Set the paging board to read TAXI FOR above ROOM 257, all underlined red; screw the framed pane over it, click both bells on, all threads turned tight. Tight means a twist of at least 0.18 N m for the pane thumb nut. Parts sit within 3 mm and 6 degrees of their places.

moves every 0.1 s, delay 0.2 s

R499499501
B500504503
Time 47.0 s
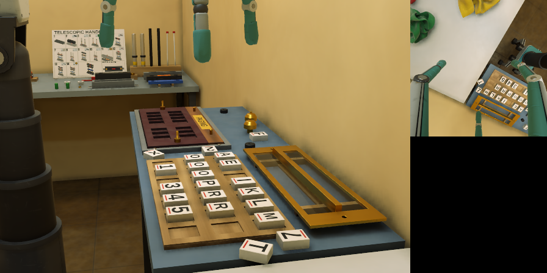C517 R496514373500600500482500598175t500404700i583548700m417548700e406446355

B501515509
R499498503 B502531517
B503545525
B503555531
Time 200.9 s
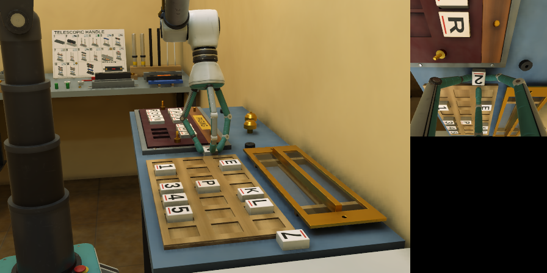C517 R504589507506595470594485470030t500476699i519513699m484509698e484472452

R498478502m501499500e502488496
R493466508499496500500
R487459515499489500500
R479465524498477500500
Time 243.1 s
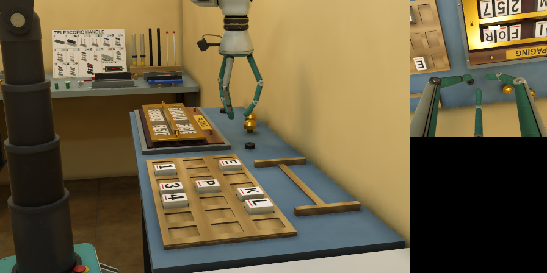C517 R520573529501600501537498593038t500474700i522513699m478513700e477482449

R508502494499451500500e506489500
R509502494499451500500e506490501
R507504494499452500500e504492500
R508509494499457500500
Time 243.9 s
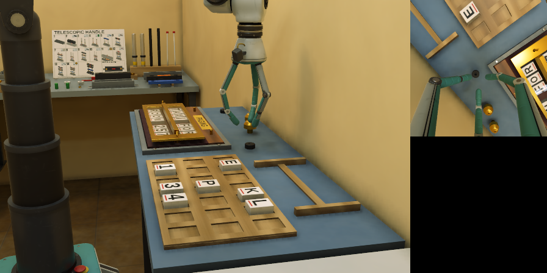C517 R528578524499600500439499579038t500474700i522513699m478513700e480477450

R500513499500499499500
hold
hold
hold
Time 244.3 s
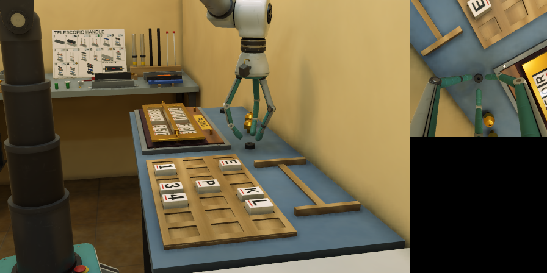C517 R529585523500600500435500576038t500474700i522513699m478513700e480480452

hold
hold
R499498501
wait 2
R499505500
R499512500
R498516500
R499514500t500503500i498499500m503498500
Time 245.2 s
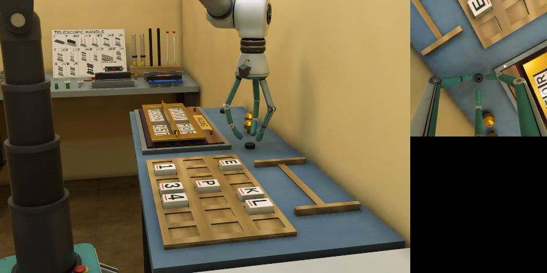C517 R529585523500600500435500576038t500474700i522513699m478513700e480480452

R499508500t500509500i493496500m505497500
Rt500505500i491495500
Rt500505500i496498500m505497500
Rm502499500
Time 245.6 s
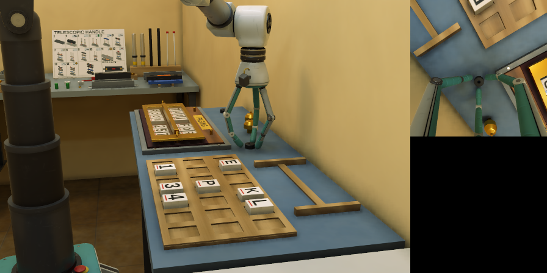C517 R529590522500600500435500576032t500478700i520511699m481511700e480482453

Rt500506498i495497498m507496497
Rt500510497i489494496m512493495
Rt500507498i491495497m509494497
R499497501m508493497
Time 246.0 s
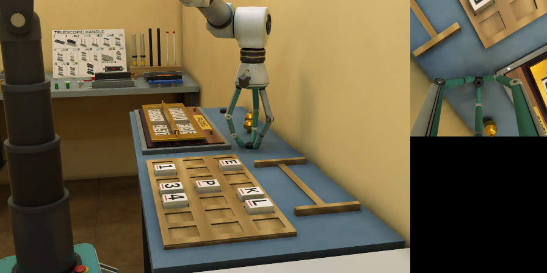C517 R529591522500600500435500576023t500483699i515509699m484510700e480482453

R499488501
R498476501
R494460501t500507498
R489450500499498500500
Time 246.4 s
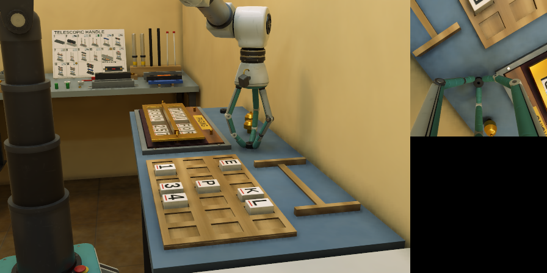C517 R529590522500600500435500576021t500483699i514508699m485509699e480482453

R483453500499488500500
R477464500499476500500
R473476501500464500500e497483485
R470485501500457501500
